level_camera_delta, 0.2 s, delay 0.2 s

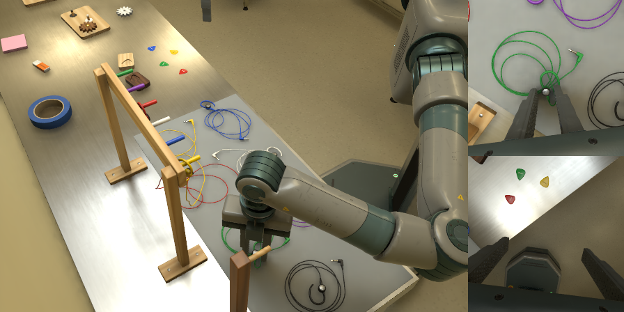R -57 674 1182, 0 100 0, 21 0 98, 128. L 52 828 448, 1 100 0, 98 -1 -20, 28. Camera 847, 1 75 66, 100 -1 0

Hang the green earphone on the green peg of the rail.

R500500500500500500500 L500502501500500501483
